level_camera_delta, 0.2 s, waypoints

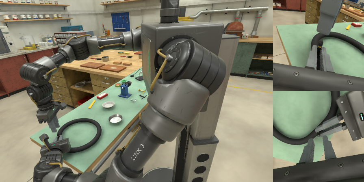R -427 466 549, 0 100 0, 7 0 -100, 22. L -424 531 541, -37 26 89, 92 -1 38, 9. Base. Camera 568, -2 46 89, 100 5 0

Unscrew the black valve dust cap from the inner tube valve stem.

R500499501 L500499501500500500491 B500500500
